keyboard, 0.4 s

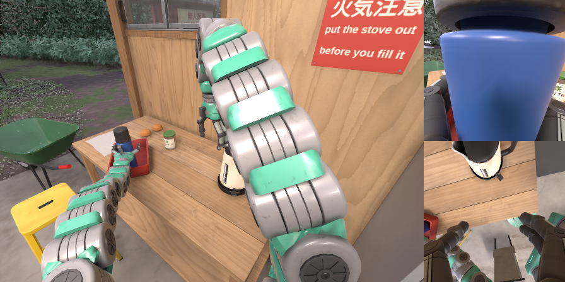R -1 351 589, 0 100 0, 66 0 -75, 88, tips 0 -53 145, 12 52 146, -12 52 147. L -481 583 896, -24 1 97, 97 0 24, 105, tips 0 62 145, 12 -59 147, -12 -60 147. Camera 715, 0 52 85, 100 0 0

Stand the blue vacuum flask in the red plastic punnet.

L> d3 s9 x1
